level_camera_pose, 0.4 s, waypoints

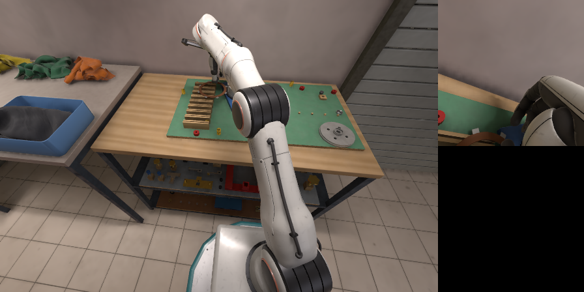R 4 482 814, 1 100 2, 44 -2 90, 13, tips 24 42 155, 24 91 157, 9 62 105, -14 57 93, -30 55 85. Base. Head 5 52. Camera 1313, 0 78 62, 100 0 0
R501621454501600502544498590013t500500500i500500500m500500500r500500500l500500500 B500500500 E500500

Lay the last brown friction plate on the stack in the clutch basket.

R501627453i500499500
